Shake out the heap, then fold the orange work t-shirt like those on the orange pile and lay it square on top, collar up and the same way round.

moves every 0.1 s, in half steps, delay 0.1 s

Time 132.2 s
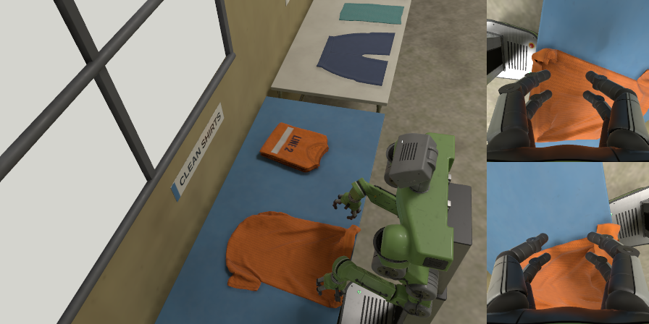C549 R566935537479596518570527434059t518463646i518538646m482538646r482462646e645904500 L533938437478597507402478499054t518535647i518465646m482465647r482535647e613906406

R449456520487526501500 L450444522506468496500i500498500m500498500
R461464516488522502500 L460454518505476498500r500501500
R482482508 L481478509503490499500
Re489508506
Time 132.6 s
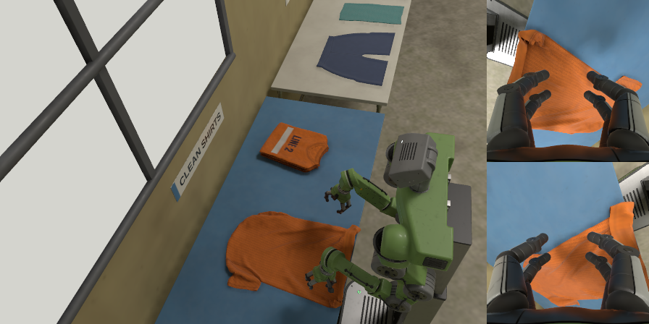C549 R557928540481597513559522423059t518462646i518538646m482538646r482462646e631904504 L525929440479598506404481482057t518536647i518463646m482463647r482536647e600905411

R490488504497506501500 L490484504503492499500t500502500i500499500m500499500r500502500
R467470512493516501500 L469462511505478498500
R464470513492518499500 L466462514503478497500i500499500m500499500
R481486509 L481482509e487474505
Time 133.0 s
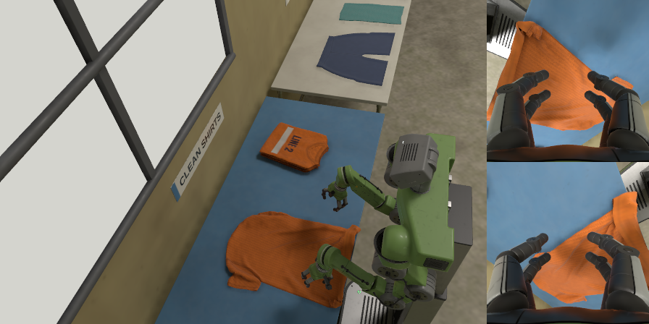C549 R553924542482598511552519417059t518462646i518538646m482538646r482462646e623903508 L520923442480598506406482471059t518538647i518463646m482463646r482538647e593903414

R497496503 L495496502e505486498
Le505498498
hold
hold
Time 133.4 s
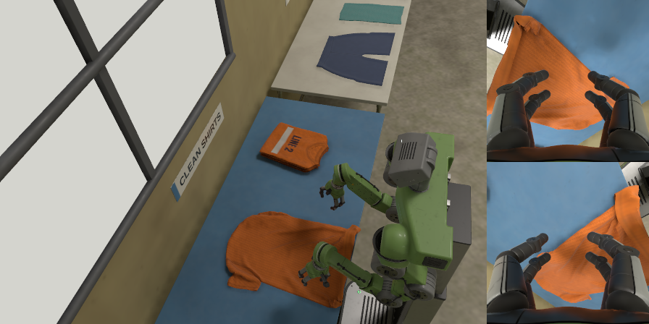C549 R552923542482598511552519416059t518462646i518538646m482538646r482462646e623902508 L520923442480598506406483470059t518538647i518463646m482463646r482538647e593901414

hold
R503500499 L503500499
hold
hold
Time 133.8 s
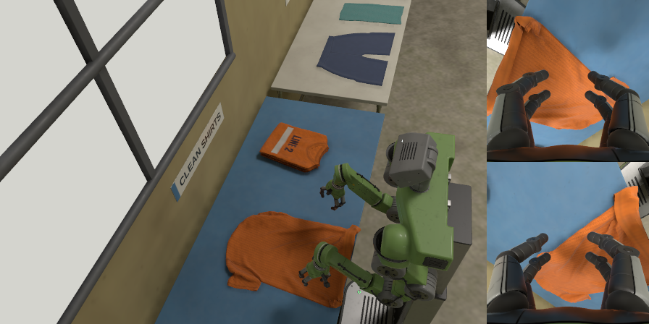C549 R552923542482598511552519416059t518462646i518538646m482538646r482462646e623902508 L520923442480598506406483470059t518538647i518463646m482463646r482538647e594901414

hold
B504499500
L501500498 B514496500
B527492500
B539488500
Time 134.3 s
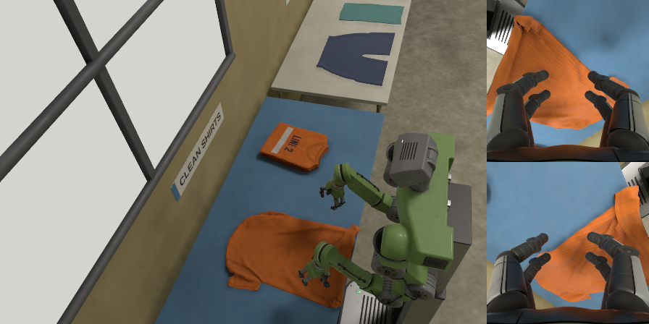C549 R551922543482598511551519416059t518462646i518538646m482538646r482462646e618902511 L518922443479598506406482470059t518538647i518463646m482463646r482538647e589901417

B547485500
B552483500
B552484500
B548485500
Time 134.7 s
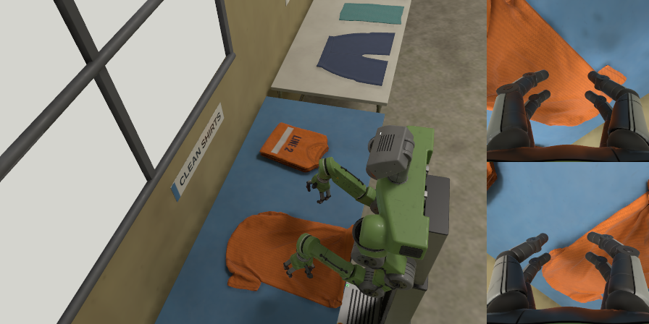C549 R531924557483598511552519416059t518462646i518538646m482538646r482462646e600902524 L499923457480598506406483470059t518538647i518463646m482463646r482538647e571901430

B541487500
L509496493 B530491500
B517495500
L507498494502500501500
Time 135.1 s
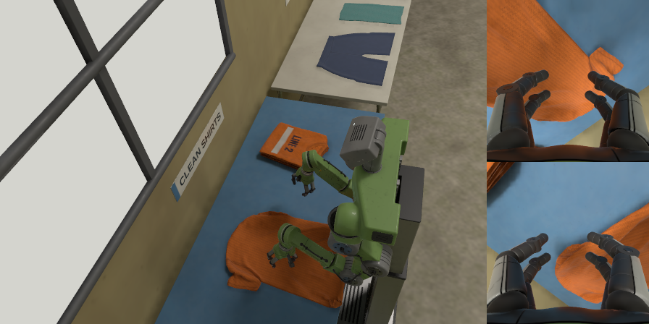C549 R517924567483598511552518416059t518462646i518538646m482538646r482462646e589902532 L485923467480598506406483471059t518538647i518463646m482463646r482538647e559901438

hold
hold
hold
hold
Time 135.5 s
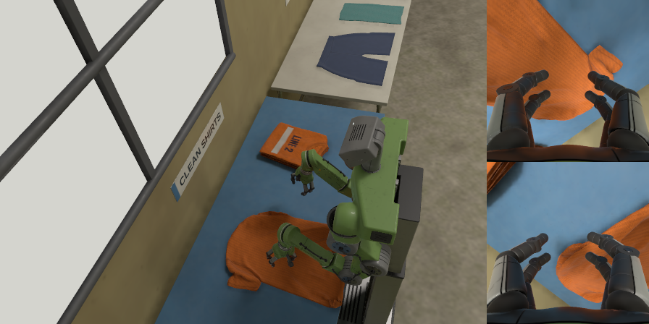C549 R519923566482598511552519416059t518462646i518538646m482538646r482462646e589902532 L486923466480598507406482470059t518538647i518463646m482463646r482538647e559901438

hold
hold
hold
hold
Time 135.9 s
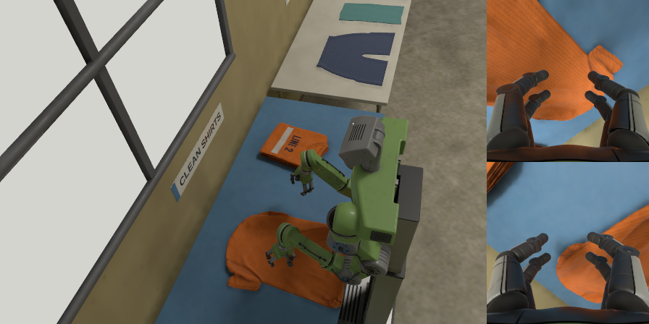C549 R517923567483598511552519416059t518462646i518538646m482538646r482462646e588902532 L485923467480598506406483470059t518538647i518463646m482463646r482538647e559901439

hold
R480506496499508497500t500502500i500497500m500497500r500503500 L468508509498506499500t500499500r500499500
R457516493495514496500t500506499i500491499m500491499r500509499e464496520 L433516522497510497500i500501500m500501500
R444520494493518495500t500502500i500497500m500497500r500503500 L417520528498512495500t500495499i500507499m500507499r500493499
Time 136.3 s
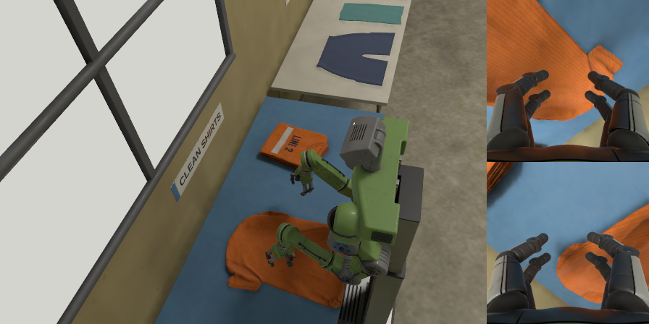C549 R515924566484598511549518414057t518463646i518537646m482537646r482463646e584901534 L481924468481598506405483473059t518538647i518463646m482463646r482538647e552901441

R444522494493518495500t500509499i500488498m500488498r500512498 L417520528498514495500t500498500i500502500m500502500r500498500
R447520493493518495500t500500501i500501501m500501501r500499501 L419520527497514497500t500495499i500506499m500506499r500494499
R450516490493518495500t500501501i500501501m500501501r500500501 L423518524496514498500t500501500i500499500m500499500r500501500
R452516491495518496500m500504501 L423518524496512498500t500501500
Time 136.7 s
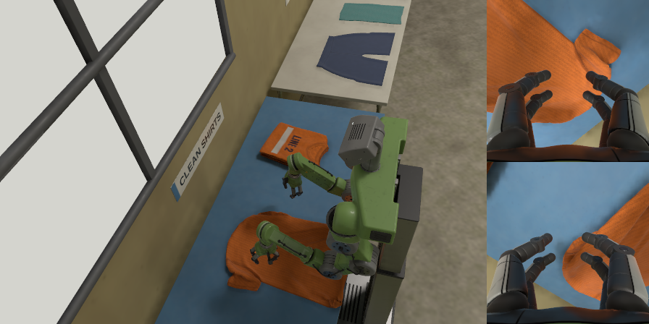C549 R503929565490599508537511408045t518469646i518530646m482529646r482470646e573902539 L463929474486599505402487483050t518534646i518467646m482467646r482533646e535901448

R452518491495518496500t500501500i500499500m500499500r500500501 L423518524497512497500t500501501i500498501m500498501
R451518493493518495500i500499500m500499500r500501500 L422518526497514497500
R449518492493518495500t500502500i500497500m500498500r500502500 L420518525499514497500r500500501
R449518492495518496500t500505499i500494499m500494499r500507499 L420518525498512499500t500496499i500506499m500506499r500494499e432472524
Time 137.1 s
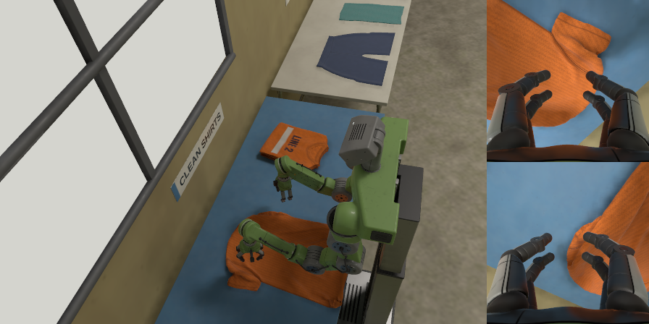C549 R492933563495600505525506403046t518469647i518531647m482531647r482469647e561902541 L446933480490599504401490493053t518535647i518465647m482465647r482535646e518898454

R451518493494518498500t500502500i500498500m500498500r500502500 L422518526498512499500t500498500i500502500m500502500r500498500
R451518493494518498500t500505499i500493499m500493499r500507499 L424518527499514497500t500495499i500505499m500505499r500495499
R456516492495516496500t500500501i500501500m500500501r500499500 L430516523499512497500t500501500i500499500m500498500r500502500
R474508496i500501500m500501500 L455508514498508499500
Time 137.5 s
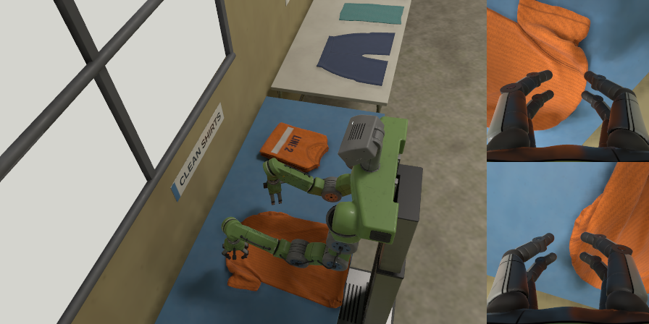C549 R481938562499600501511501401037t518473646i518526646m482526646r482474646e550902544 L429938485494600503400494503046t518531646i518469646m482469646r482531646e503891459

R492500499498504499500 Li500498501r500502501
Re512462498
R507496499499500502500t500500499
hold
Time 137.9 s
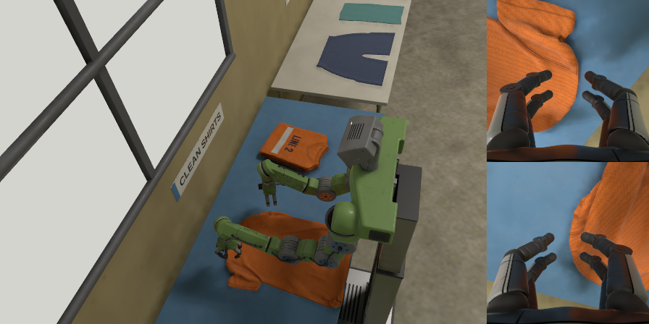C549 R478938561500600500508500400040t518472647i518528646m482528646r482472646e549902544 L425938486494600502400494505050t518533646i518467647m482467646r482533647e501890459

hold
hold
hold
L502500501
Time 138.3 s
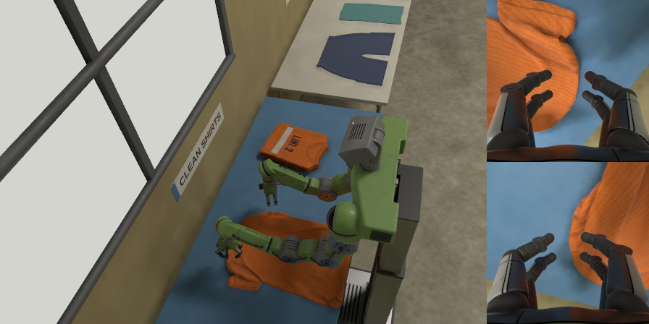C549 R478938561500600500509500400040t518472646i518528646m482528646r482472646e549902544 L425938486494600502400493505050t518533646i518467647m482467646r482533647e501890460

R502498501 L502500501
L502498501
L502498501
R503500499
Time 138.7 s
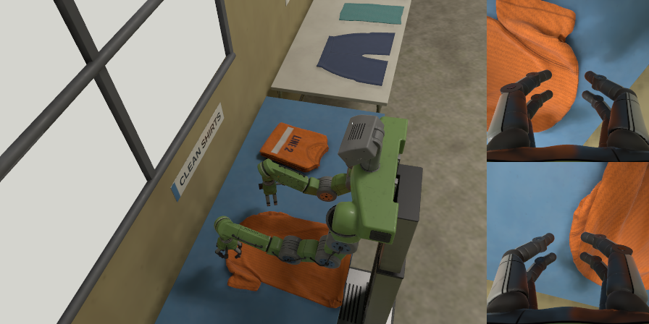C549 R478938561500600500509500400040t518472646i518528646m482528646r482472646e549902544 L425939487493600502400493505050t518533646i518467647m482467646r482533647e501890460

hold
R498508499 L499508502e492508503
R494526498 L492526508499498497500
R490538498500502500500 L486538512
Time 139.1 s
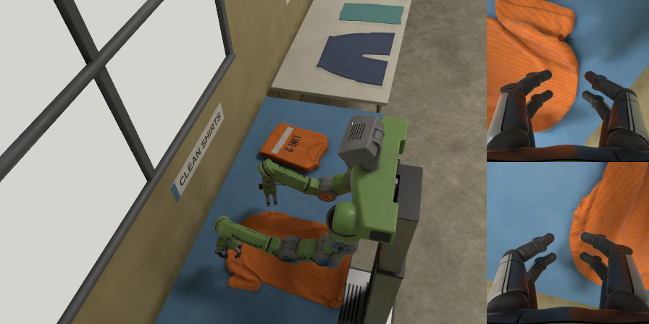C549 R478940561500600500509500400040t518472646i518528646m482528646r482472646e548904544 L425940487494600502400494505050t518533646i518467647m482467646r482533647e500891460

R486540498 L481540514499498497500
R486544497500504500500 L484544513500498496500
R488542497 L486542512500496496500
R490540498501502503500 L486540512499496497500
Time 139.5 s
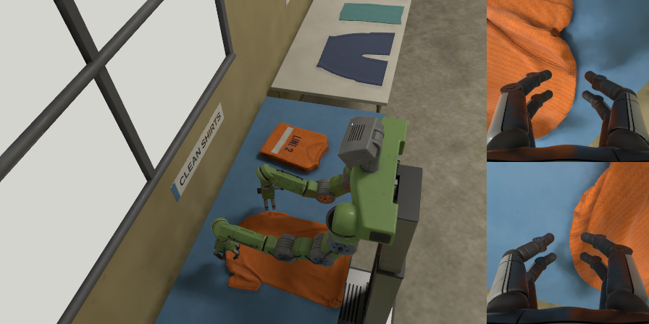C549 R475950561501600500506500400040t518472646i518528646m482528646r482472646e547907544 L421950490498600501400498503050t518533646i518467647m482467646r482533647e494889463

R489540495501502503500 L486540512499498497500
R493538497 L490536509
R496530498 L496528505500500500500
R502524501 L502522501
